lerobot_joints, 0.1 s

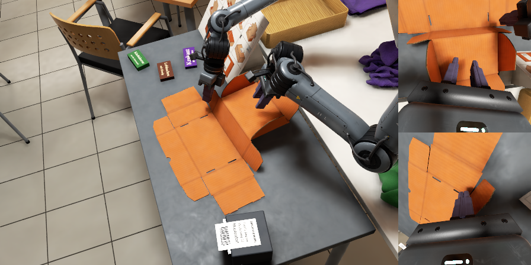R joints 47 13 -58 56 -55 -37 -59, 588 -65 65, 23 20 -95, -31 -91 -26, 0. L joints 5 5 -34 110 -53 -94 -75, 396 16 153, 36 -3 -93, 28 -95 14, 30. Torso joints 522. Base. Camera 353 832 1052, 19 -59 -79, -98 -16 -11
{"right_j1.pos": 46.8, "right_j2.pos": 13.4, "right_j3.pos": -58.3, "right_j4.pos": 55.6, "right_j5.pos": -55.3, "right_j6.pos": -36.6, "right_j7.pos": -59.3, "right_grip.pos": 0, "left_j1.pos": 5.0, "left_j2.pos": 5.4, "left_j3.pos": -33.8, "left_j4.pos": 109.6, "left_j5.pos": -52.9, "left_j6.pos": -93.7, "left_j7.pos": -75.0, "left_grip.pos": 32, "t1.pos": 521.8, "forward.pos": 0.0, "left.pos": 0.0, "turn_left.pos": 0.0}

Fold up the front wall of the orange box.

{"right_j1.pos": 47.0, "right_j2.pos": 13.5, "right_j3.pos": -57.6, "right_j4.pos": 56.0, "right_j5.pos": -56.1, "right_j6.pos": -37.0, "right_j7.pos": -59.0, "right_grip.pos": 5, "left_j1.pos": 4.4, "left_j2.pos": 4.4, "left_j3.pos": -32.8, "left_j4.pos": 110.2, "left_j5.pos": -53.1, "left_j6.pos": -94.6, "left_j7.pos": -76.1, "left_grip.pos": 32, "t1.pos": 508.6, "forward.pos": 0.1, "left.pos": -0.1, "turn_left.pos": 0.0}
